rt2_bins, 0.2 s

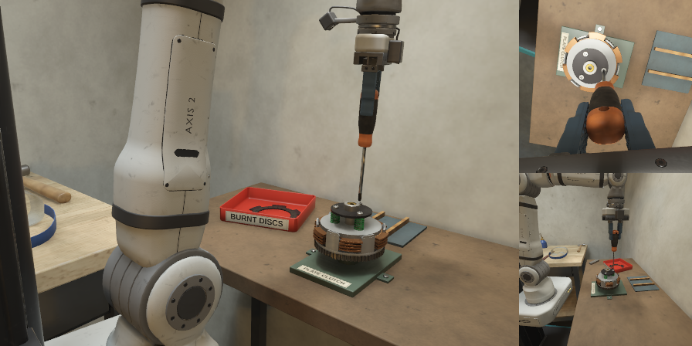R 484 36 294, -1 2 -100, 89 46 0, 31. Camera -158 -445 384, 61 75 -26, 78 -63 2

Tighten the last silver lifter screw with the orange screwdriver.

0 128 128 124 128 128 128 255
